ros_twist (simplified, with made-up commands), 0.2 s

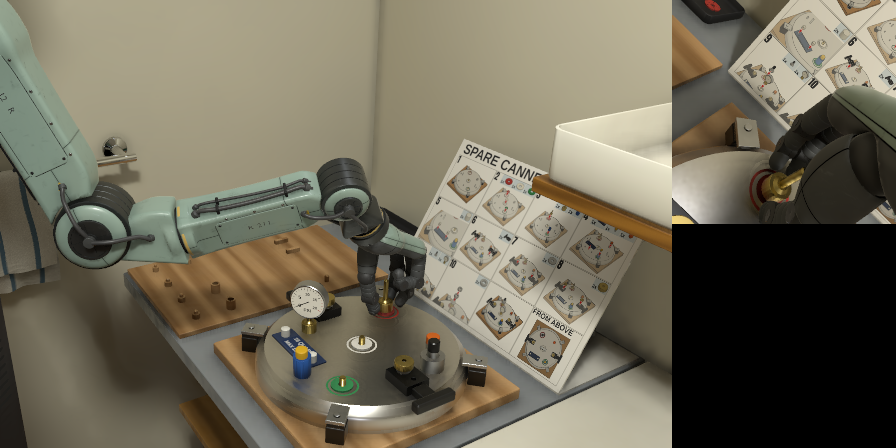R 309 -541 81, -1 -1 -100, 79 -61 0, 31, tips 19 31 148, 31 81 150, 8 81 150, -13 48 79. Base. Camera -766 -605 696, 90 13 -41, 15 -99 3

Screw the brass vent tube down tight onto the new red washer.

twist: {linear: {x: 0.003, y: -0.002, z: -0.001}, angular: {x: 0.01, y: -0.01, z: 1.36}}
gripper: {position: 0.032}
thumb: {thumb_x: 0.000, thumb_y: 0.000, thumb_z: 0.000}
index: {index_x: 0.000, index_y: 0.000, index_z: 0.000}
middle: {middle_x: 0.000, middle_y: 0.000, middle_z: 0.000}
ring: {ring_x: 0.000, ring_y: 0.000, ring_z: 0.000}
cmd_vel: {linear: {x: 0.000, y: 0.000}, angular: {z: 0.00}}
